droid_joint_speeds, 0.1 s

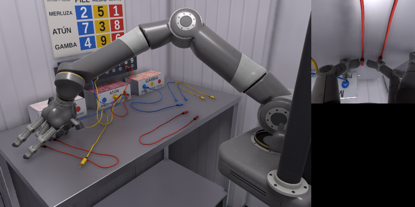R joints -22 50 42 78 -69 51 -45, 606 547 11, 38 25 -89, -40 91 9, 16, tips 0 -20 158, 30 124 157, 0 19 160, -30 125 157. Torso joints 681. Base. Camera -266 682 475, 76 -52 -39, -58 -82 -2

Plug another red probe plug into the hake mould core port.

[0.00, 0.00, 0.00, 0.00, 0.00, 0.00, 0.00, 0.89, 0.000, 0.000, 0.000, 0.000, 0.000, 0.000, 0.000, 0.000, 0.000, 0.000, 0.000, 0.000, 0.000, 0.000, 0.000, 0.00]
